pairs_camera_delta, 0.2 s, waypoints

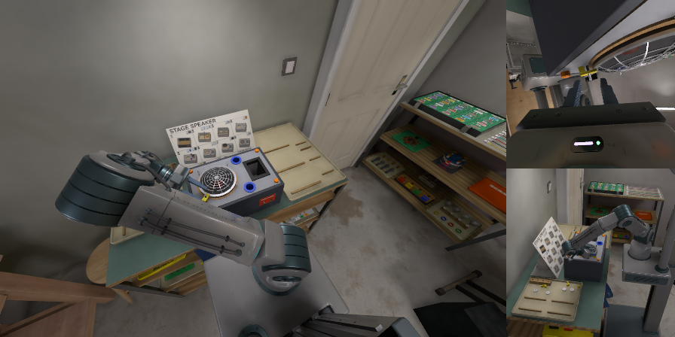R -195 92 630, 84 49 23, 36 -82 44, 36. Base. Camera 1600, 0 -64 -77

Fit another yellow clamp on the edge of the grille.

position x=-3 y=-14 z=-15 rotation rx=-1.5 ry=-1.0 rz=-0.5 | base forward=+0 left=+0 turn_left=+0.0
